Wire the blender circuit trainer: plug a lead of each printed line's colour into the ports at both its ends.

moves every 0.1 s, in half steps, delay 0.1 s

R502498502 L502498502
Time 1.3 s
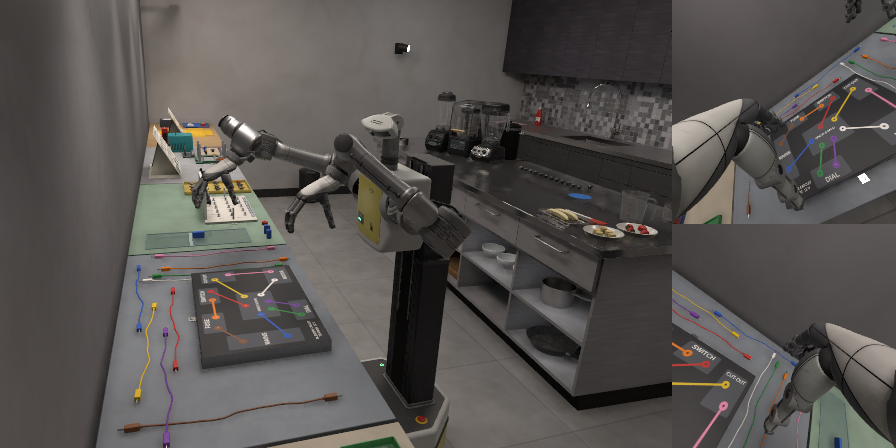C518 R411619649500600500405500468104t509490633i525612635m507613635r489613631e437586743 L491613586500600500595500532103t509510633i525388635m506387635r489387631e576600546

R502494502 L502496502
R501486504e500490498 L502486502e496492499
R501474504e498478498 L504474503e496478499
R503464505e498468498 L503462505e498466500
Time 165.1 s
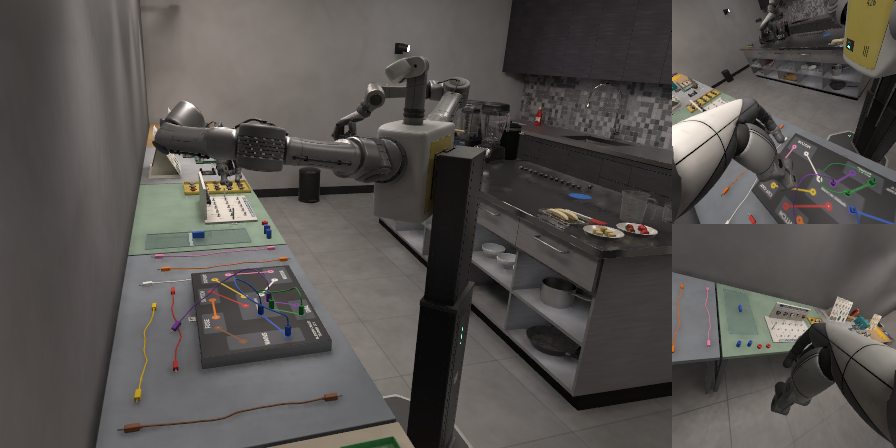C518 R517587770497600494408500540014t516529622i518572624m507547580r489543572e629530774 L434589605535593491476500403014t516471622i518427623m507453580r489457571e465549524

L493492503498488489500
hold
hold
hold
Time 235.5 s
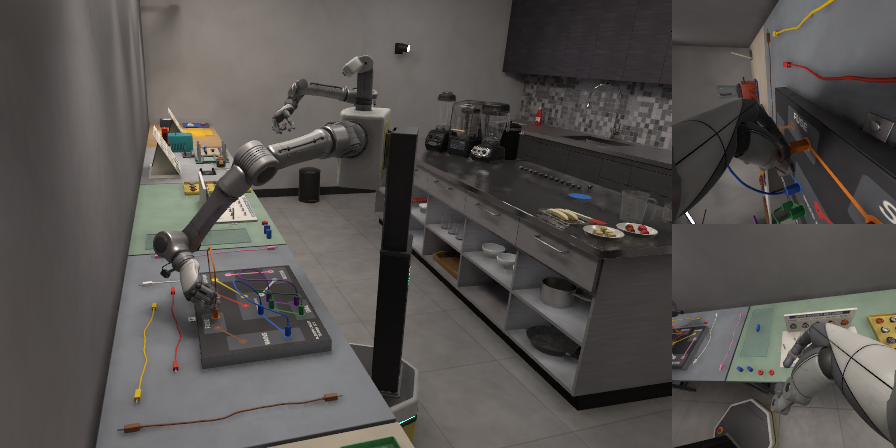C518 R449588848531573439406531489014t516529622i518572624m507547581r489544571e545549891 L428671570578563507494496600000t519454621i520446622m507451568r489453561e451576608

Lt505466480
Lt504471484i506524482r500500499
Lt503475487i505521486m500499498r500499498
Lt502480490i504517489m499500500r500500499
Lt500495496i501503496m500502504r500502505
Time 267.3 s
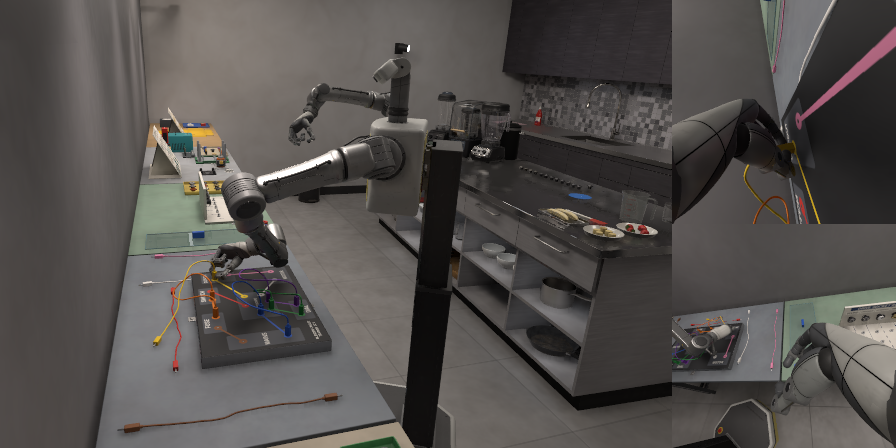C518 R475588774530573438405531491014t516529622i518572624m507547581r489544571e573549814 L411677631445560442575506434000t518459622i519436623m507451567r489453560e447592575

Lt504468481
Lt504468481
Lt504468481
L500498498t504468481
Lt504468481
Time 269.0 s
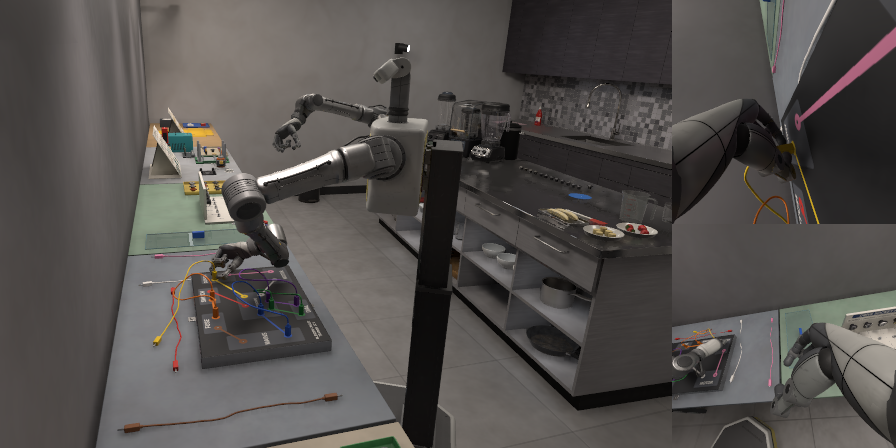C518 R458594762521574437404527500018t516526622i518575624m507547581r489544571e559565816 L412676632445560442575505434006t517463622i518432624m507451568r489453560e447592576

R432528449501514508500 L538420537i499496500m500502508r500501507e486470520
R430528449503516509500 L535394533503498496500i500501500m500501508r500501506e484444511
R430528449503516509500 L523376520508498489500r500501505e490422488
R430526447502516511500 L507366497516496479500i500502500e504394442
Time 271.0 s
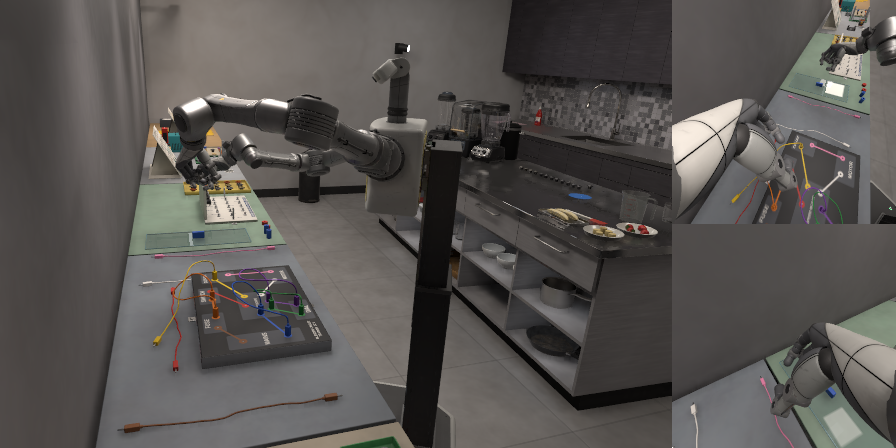C518 R380624710472579446413502548018t516526622i518575624m507547581r489544571e491607774 L421588596545583532583474450014t516471622i518427623m507453580r489456571e494535524

R470514484 L583510478516490479500
R481510494500504502500 L552510491509496485500
R492506501500504502500 L524506500
hold
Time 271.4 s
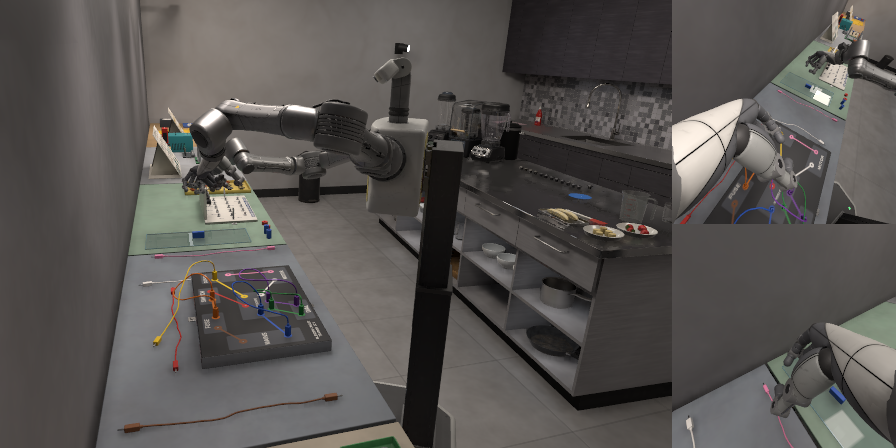C518 R374627706469579448414500552018t516526622i518575624m507547581r489544571e486609766 L436589592552573544582470452014t516471622i518427623m507453580r489456571e509536518

hold
hold
hold
L506500503
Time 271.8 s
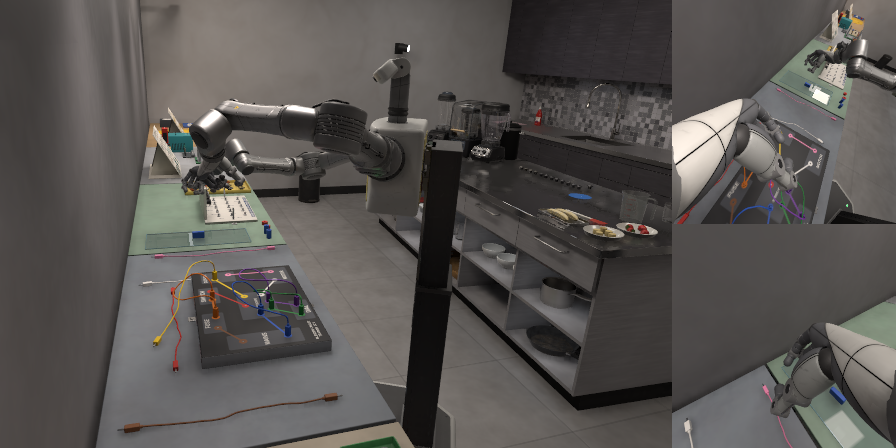C518 R374627706468579448415500552018t516526622i518575624m507547581r489544571e486609765 L436589592553573544582469452014t516471622i518427623m507453580r489456571e509536518

L505500505
R503498505 L505500507
Re498492502 L505498505
hold
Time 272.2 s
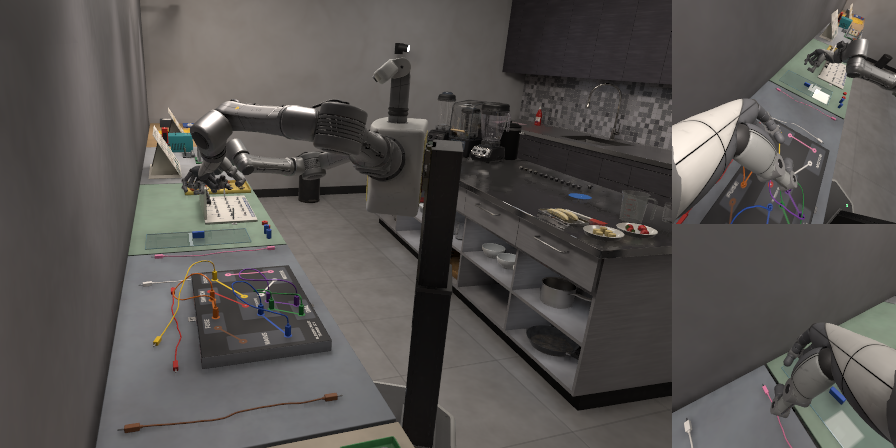C518 R374627707468579448415500553018t516526622i518575624m507547581r489544571e486609766 L437589592553573543582469452014t516471622i518427623m507453580r489456571e509536518

hold
hold
B499503505
B497510516
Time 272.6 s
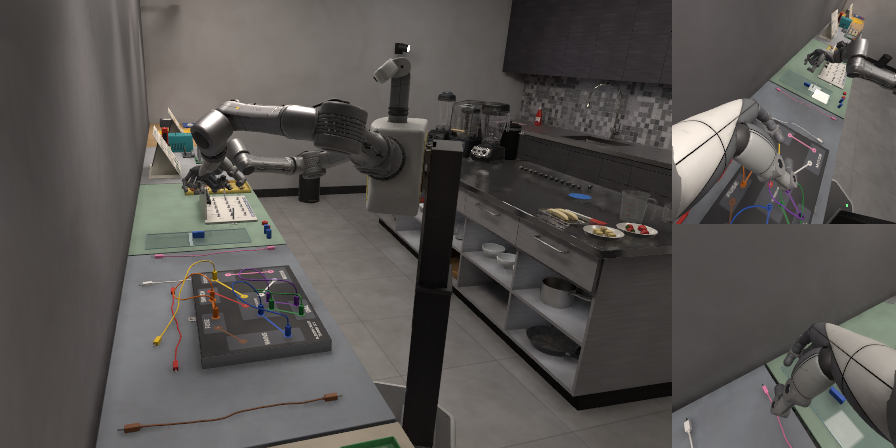C518 R374627707468579448415500552018t516526622i518575624m507547581r489544571e486608766 L437589592553573543582469452014t516471622i518427623m507453580r489456571e509536518

B493520531
B490529545
B487536557
B484542565
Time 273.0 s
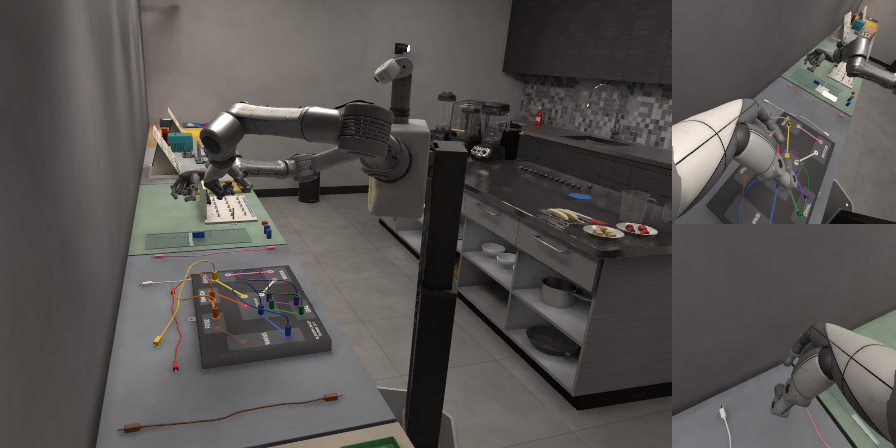C518 R371627670475579444409500541018t516526622i518575624m507547581r489544571e475608743 L448589564547573549587469463014t516471622i518427623m507453580r489456571e530536499

B482545572
B482546574
B483546574
B484543569
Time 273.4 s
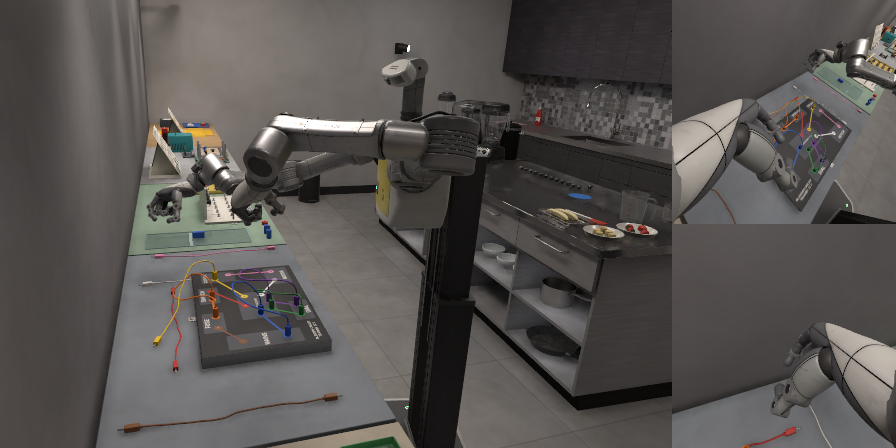C518 R376627614486579441403500523018t516526622i518575624m507547581r489544571e465608711 L471589524537573558593469480014t516471622i518427623m507453580r489456571e558536480

B485538561
B488532551
R500498510 B491525539
B495515525
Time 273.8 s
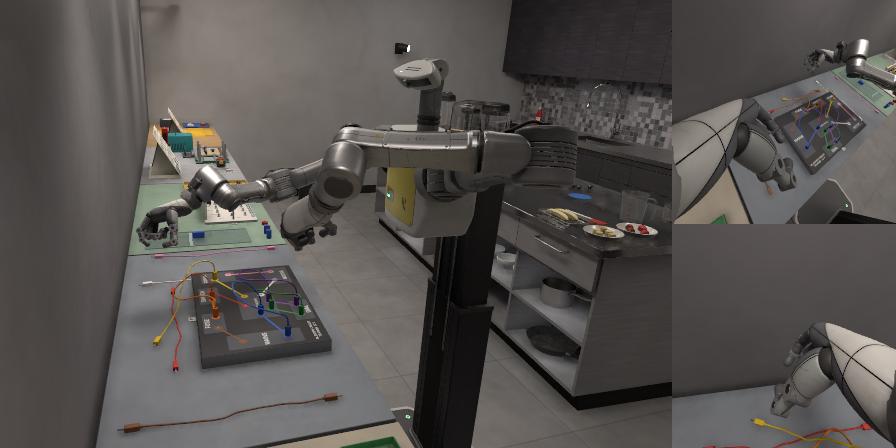C518 R389627565496579439400500507018t516526622i518575624m507547581r489544571e461608674 L499589493526573564595469496014t516471622i518427623m507453580r489456571e594536463

hold
hold
hold
hold
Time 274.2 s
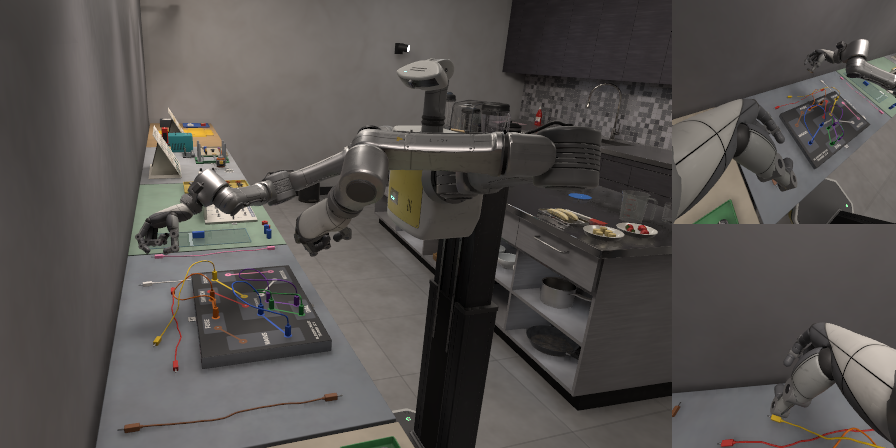C518 R391627558498579439400500504018t516526622i518575624m507547581r489544571e460608665 L503589490525573564595469499014t516471622i518427623m507453580r489456571e602536460

hold
hold
hold
hold
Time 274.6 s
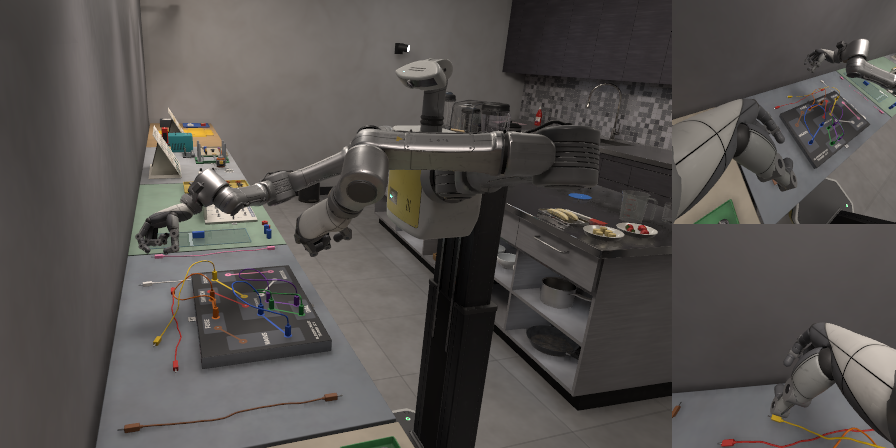C518 R392627557498579439400500504018t516526622i518575624m507547581r489544571e460608665 L503589489525573564595469498014t516471622i518427623m507453580r489456571e603536461

hold
hold
R502500502
R504518501
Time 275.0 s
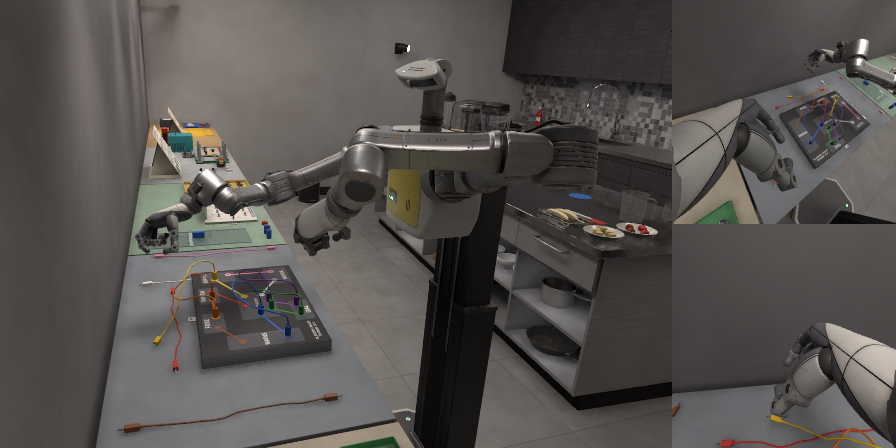C518 R391627558498579439400500504018t516526622i518575624m507547581r489544571e460608665 L503589489525573564595469498014t516471622i518427623m507453580r489456571e603536460

R504540501
R502568500
R500590502
R500606498e525546484
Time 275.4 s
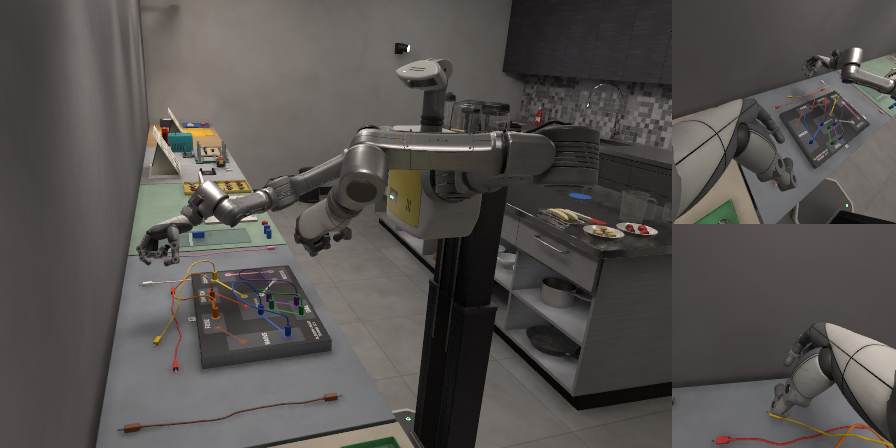C518 R392638557498579439400500504018t516526622i518575624m507547581r489544571e463613664 L503589489525573564595469498014t516471622i518427623m507453580r489456571e603536460

R501612496e526542480
R503614496
R503614494
R503610494498500500500
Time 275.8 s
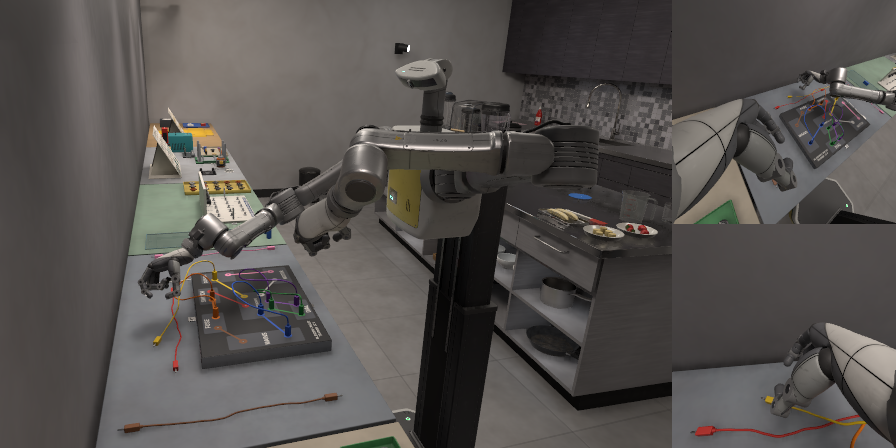C518 R392662556498579439400500503018t516526622i518575624m507547581r489544571e468622661 L503589489525573564595469498014t516471622i518427623m507453580r489456571e603536460

R503598494
R501570496
R502544498
R502524500
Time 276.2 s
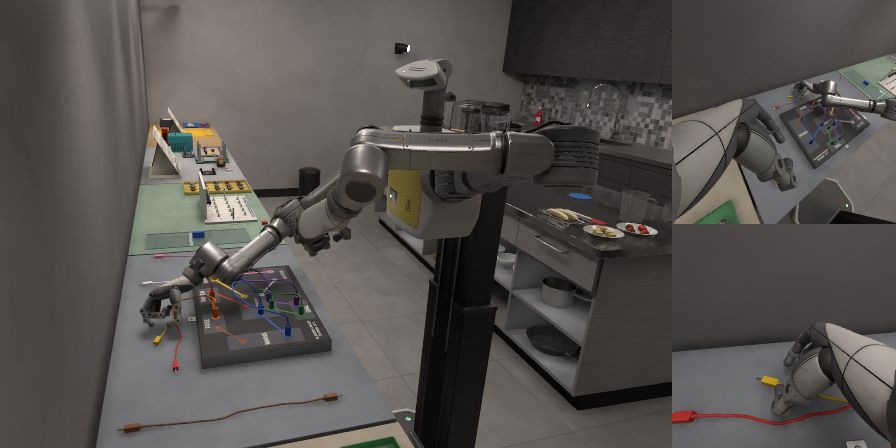C518 R391681555499579439400501503018t516526622i518575624m507547581r489544571e475630653 L503589489525573564595469498014t516471622i518427623m507453580r489456571e603536460

R502514500
hold
hold
R502498502
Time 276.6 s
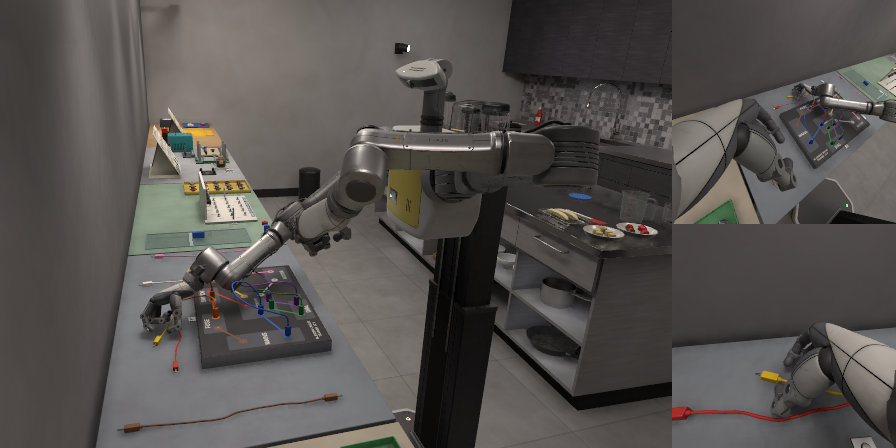C518 R392684554498579439400500503018t516526622i518575624m507547581r489544571e476632651 L503589489525573564595469498014t516471622i518427623m507453580r489456571e603536460

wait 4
R500498502
hold
hold
hold
R502506490t501504500i500496500
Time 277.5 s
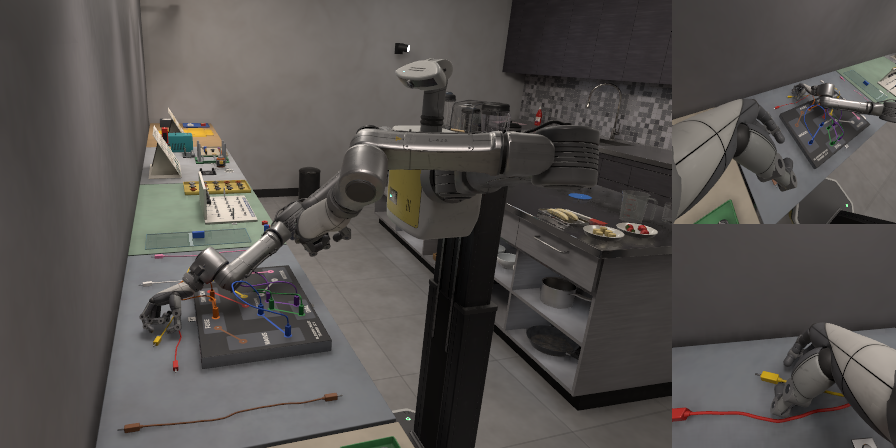C518 R391684554498579439400500503018t516526622i518575624m507547581r489544571e476632651 L503589489525573564595469498014t516471622i518427623m507453580r489456571e603536460

R502514480500502500500t501505500i500495500
R502518478t501505500i500495500
R501518484t501505500i501495500
R502512490t501505500i501495500
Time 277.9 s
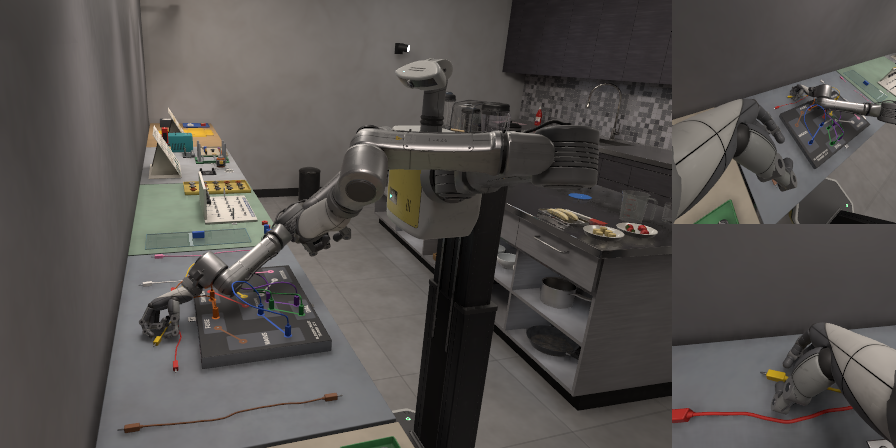C518 R391687550498579439400500504012t516531622i518571624m507547580r489544571e477632645 L503589489525573564595469498014t516471622i518427623m507453580r489456571e603536460

R501506496t501505500i501495500
Rt500504500i500495500e498494487
Rt501504500i500496500
Ri500496501
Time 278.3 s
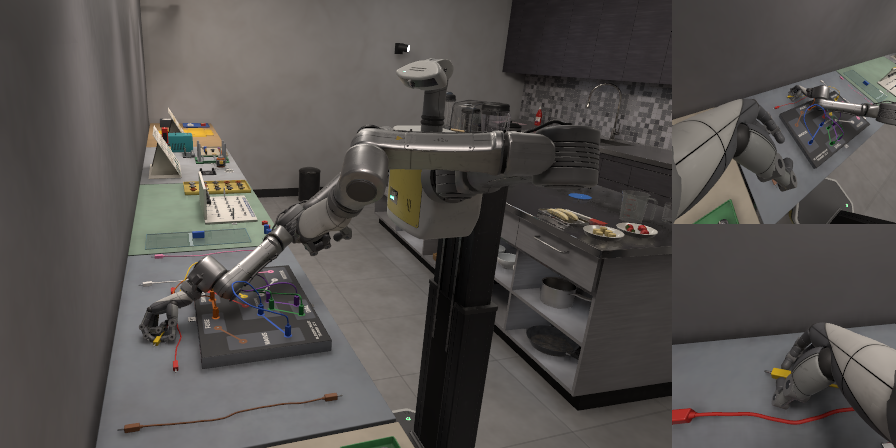C518 R391688549498579438400500504004t517536622i519565623m507547580r489544571e478631642 L503589489525573564595469498014t516471622i518427623m507453580r489456571e602536460

Rt500499500i500499500
Rt501512496i502488494m500500498r500500498
Rt503524489i505478485m500500496r500500497
Rt504533484i507471479r500500497
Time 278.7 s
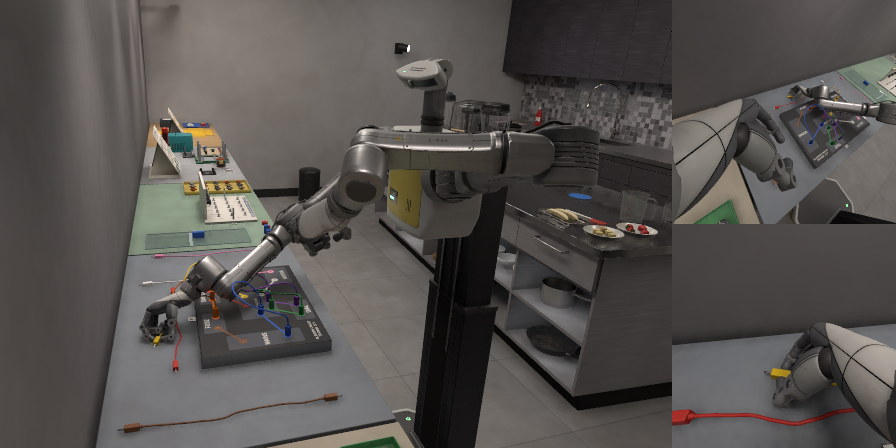C518 R391688548498579438400500504000t518538621i519562623m507547579r489544570e478631642 L503589489525573564595469498014t516471622i518427623m507453580r489456571e602536460

R503492505t504532484m500500496r500500497
R505472507t504532484m500500497r500500497
R506440509502498500500t503530485i506472481m500500497r500500497
R508412514506490501500t502525488i505476485m500500497r500500497e463466548
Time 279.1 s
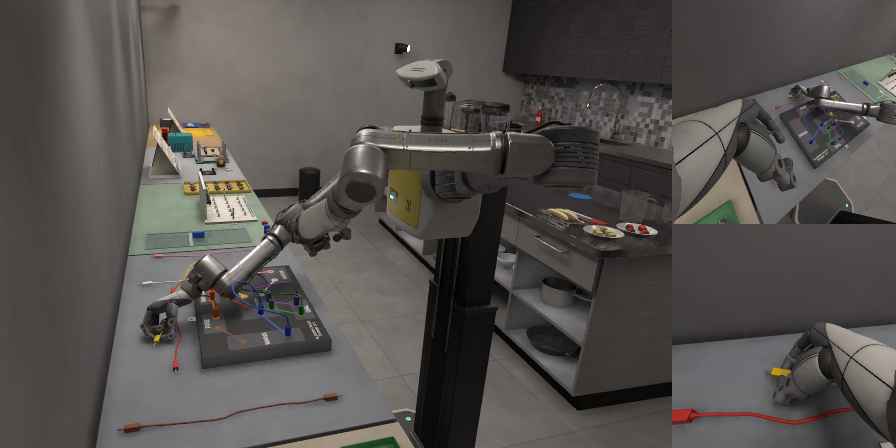C518 R391686549498579439400501504000t518539621i519562623m507547575r489544567e477631644 L503589489525573564595469498014t516471622i518427623m507453580r489456571e602536460

R510394512512476502500t502520491i504480488m500500497r500501497e444436553
R510388512522460504500t502524489i504477486m500500497r500501497e429404546
R512392512530448505500t503527487i505475483m500500497r500501497
R512398512533442506500t504530484i506472480m500500497
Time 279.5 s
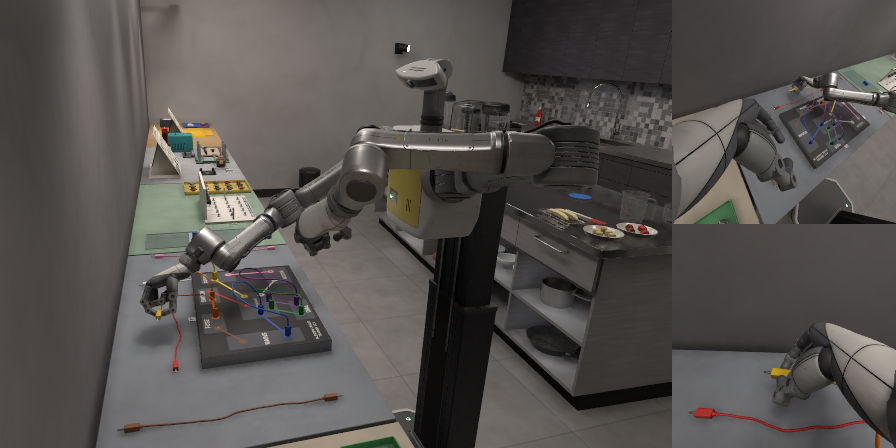C518 R393666551505584446401498489000t518539622i520562623m507547571r489544563e467620655 L503589489525573564595469498014t516471622i518427623m507453580r489456571e603536460

R512404510533442510500t504531483i506471478m500501498r500501498
R514408511530442514500t504531483
R516414513527442517500t504531483m500502499r500502499
R518420515527442519500t504531483
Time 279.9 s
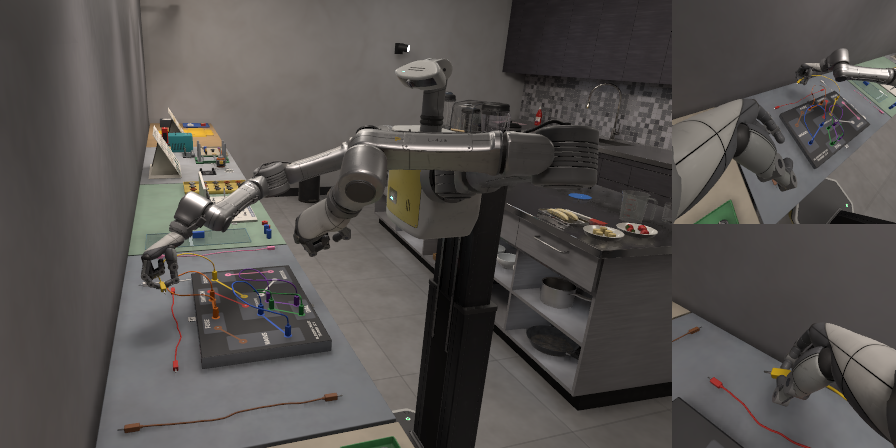C518 R396648554514595471414498450000t518539622i519562623m507547569r489545561e456596659 L503589489525573564595469498014t516471622i518427623m507453580r489456571e603536460

R520424516524442523500t504531483
R523428518520444524500t504531483
R526436523518444526500t504531483e493440519
R531448530515444529500t504531483e495450530
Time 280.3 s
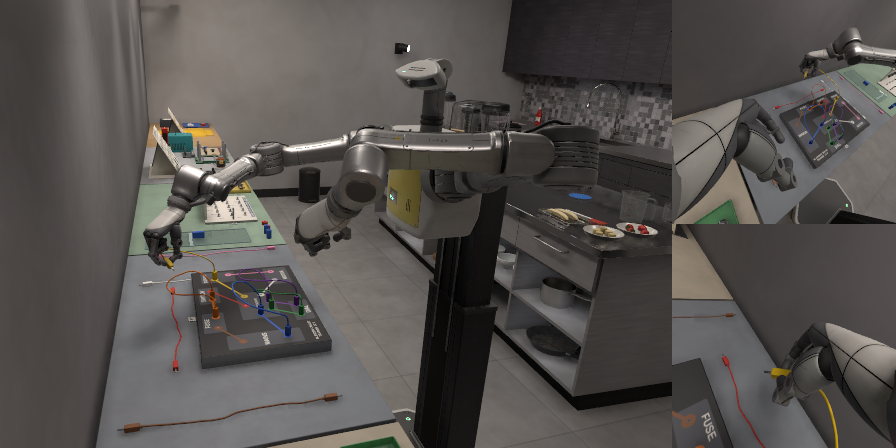C518 R400631558503600494445497416000t518539622i519562623m507549568r489547560e452578663 L503589489525573564595469498014t516471622i518427623m507453580r489456571e603536460

R536462535513444531500t504531483
R541476542509444530500t504531483
R546488547507442530500t504531483
R548494549503444531500t504531483
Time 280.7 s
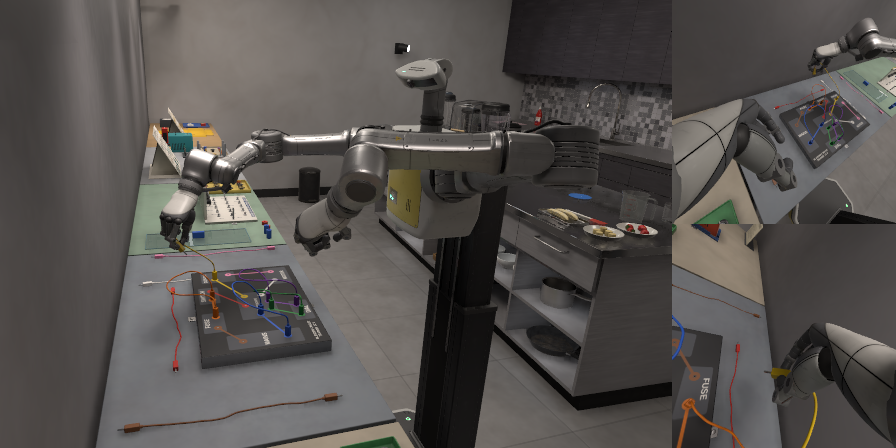C518 R406624565481598499484496401000t518539622i519562623m507549568r489547560e452573675 L503589489525573564595469498014t516471622i518427623m507453580r489456571e603536460

R548496551498444532500t504531483
R547498553494444531500t504531483i507471479
R545498553493446529500t504531483
R543500555489448526500t504531483
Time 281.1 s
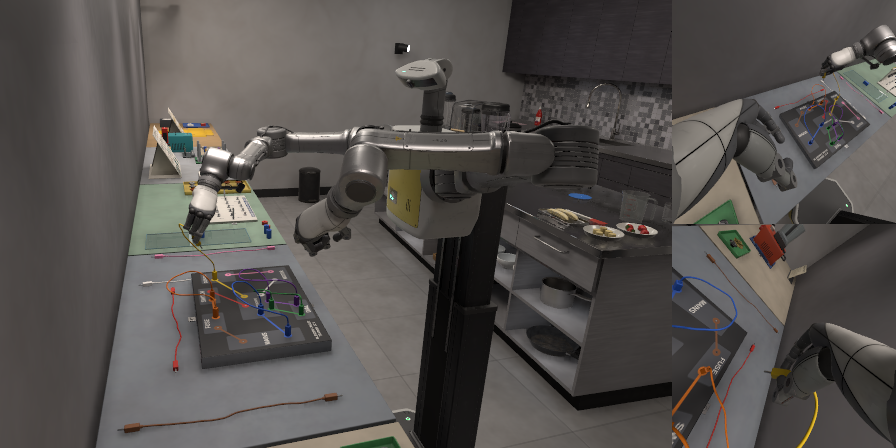C518 R415623575461591486525496403000t518539622i519562623m507549568r489547560e456572691 L503589489525573564595469498014t516471622i518427623m507453580r489456571e603536460

R541500552488450524500t504531483i507471479
R540500550486454522500t504531483e524494557
R537500545486458520500t504531483
R535498545485460518500t504531483
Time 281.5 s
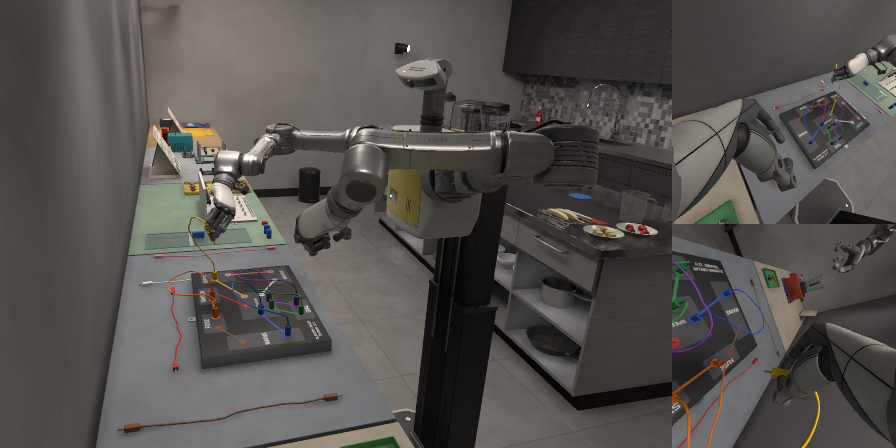C518 R422623583454582465554495416000t518539622i519562623m507549568r489547560e460572702 L503589489525573564595469498014t516471622i518427623m507453580r489456571e603536460

R536500547485462516500t504531483
R536500549483462513500t504531483
R538506550482460511500t504531483
R541516554482460511500t504531483
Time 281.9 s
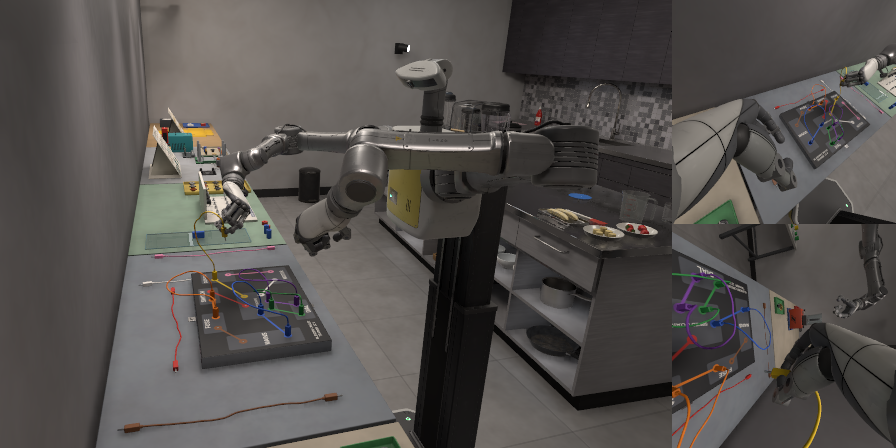C518 R430622591457571444576495435000t518539622i519562623m507549568r489547560e467576713 L503589489525573564595469498014t516471622i518427623m507453580r489456571e603536460

R539540552482466509500t504531483
R535578543489480506500t504531483e531560522
R527610529496490501500t504531483e523562508
R517626519t503528486i506474483m500500499e517568495
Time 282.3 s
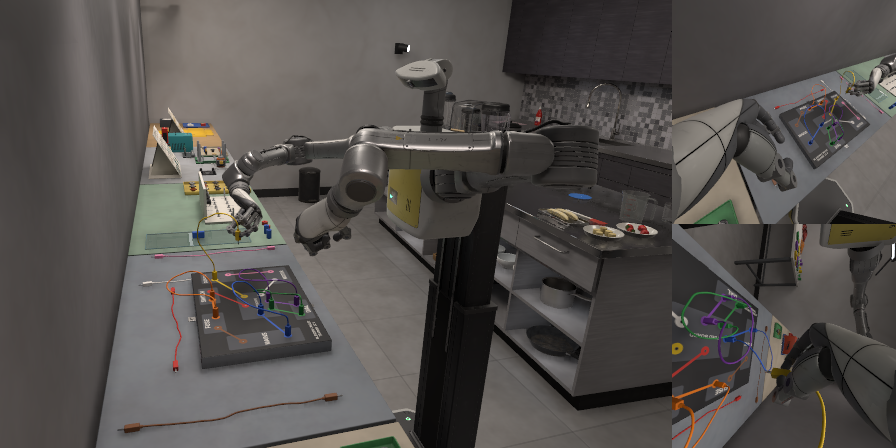C518 R438631601467561428589494454000t518539622i519562623m507549568r489547560e474587721 L503589489525573564595469498014t516471622i518427623m507453580r489456571e602536460

R512626512t502523489i504479487e515572486
R507616507t502522489e513566482
R505598505t503525487i505476484e511556482
R503568505t503528485i505473481e507538485
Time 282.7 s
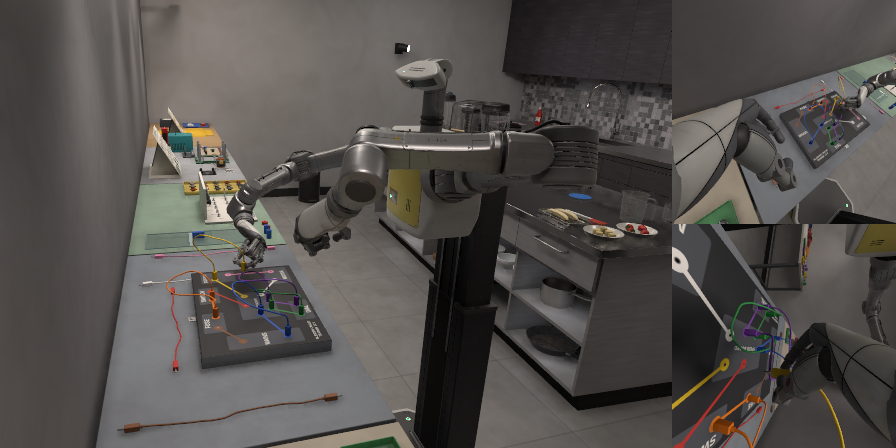C518 R440657603469561427590494456000t518539622i520562623m507549567r489547560e478602719 L503589489525573564595469498014t516471622i518427623m507453580r489456571e602536460

R504540503t504531483i506471479m500500501e504524489
R504524503t504530484i506472480e501514492
R502512502t503526488i505475484m500500499r500500499e499508494
Rt502521491i504480488m500501498r499501498e499504496
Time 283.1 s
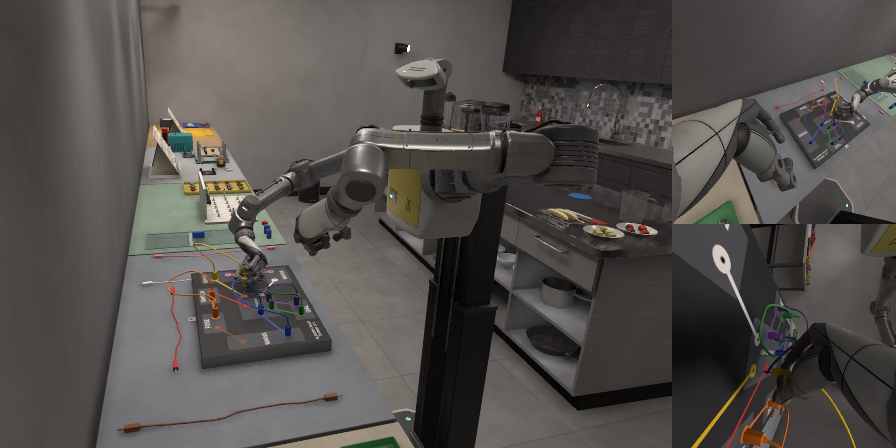C518 R441669604468561427590494456000t518539622i519562623m507549568r489547560e480608717 L503589489525573564595469498014t516471622i518427623m507453580r489456571e602536460

R502500500t501516494i503484492
Rt502515494i503485492r499500500
Rt501515494m500499501r500500501
Rt502515494
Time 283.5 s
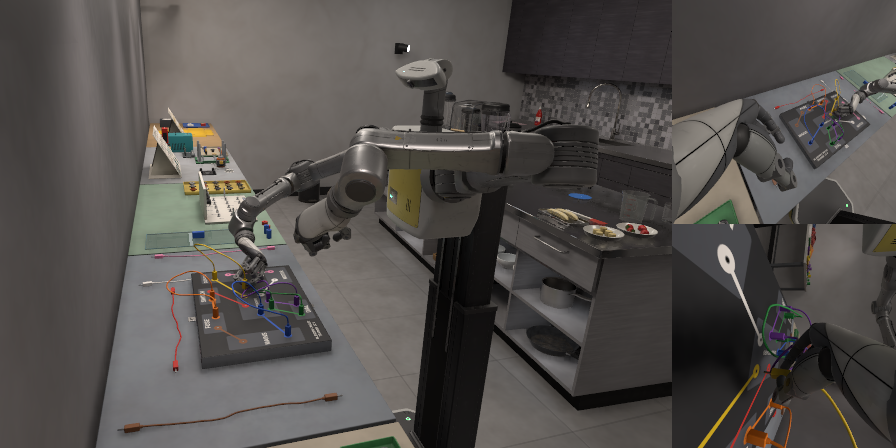C518 R441669604468561427590494456001t518539622i520562623m507550566r488547559e480608717 L503589489525573564595469498014t516471622i518427623m507453580r489456571e602536460

Rt501515494
Rt501515494m500500501
R500502502t501515494
R499508504498500500500t501515494
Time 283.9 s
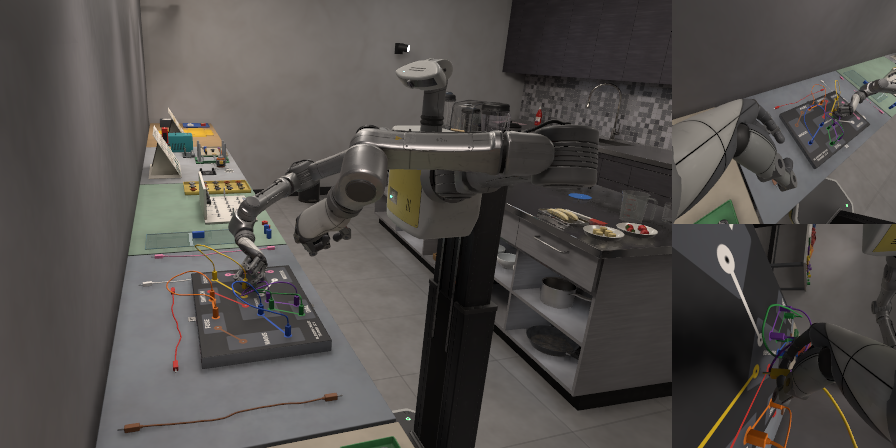C518 R440669604468561427590494456000t518539622i522562623m507549567r489547560e480608717 L503589489525573564595469498014t516471622i518427623m507453580r489456571e602536460

R502510502t501515494
R504510503t501515494r500499501
R502510502t501515494
R502508502t501515494
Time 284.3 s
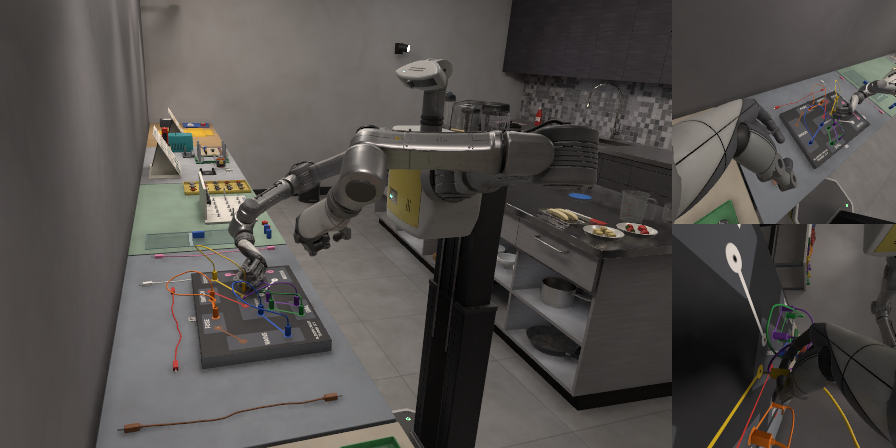C518 R440671604468560427590493456000t518539622i522562623m507549567r489547560e480610716 L503589489525573564595469498014t516471622i518427623m507453580r489456571e602536460

R502506502t501515494
R502506502t501515494
R502508502t502519493i501482490
R502510502t502522490i501479487
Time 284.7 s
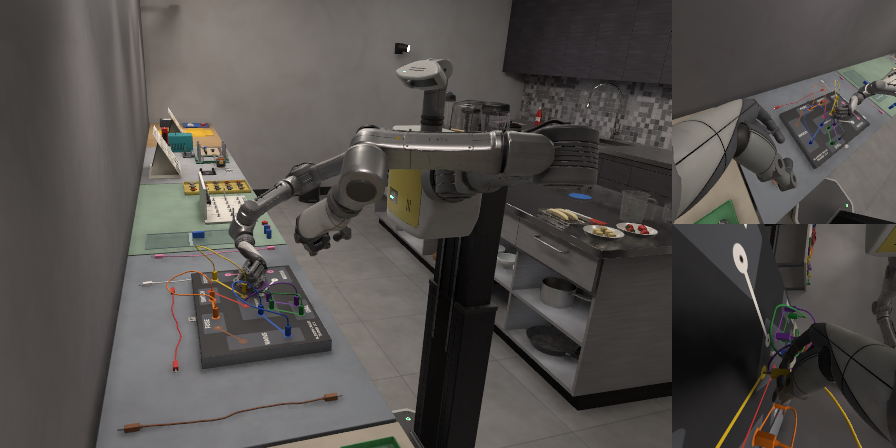C518 R440672604468560427590493456000t518539622i522562623m507549567r489546560e480611716 L503589489525573564595469498014t516471622i518427623m507453580r489456571e602536460

Rt503525489i503476485
Rt503525488r500500499
Rt503525488
Rt503528486i505473482
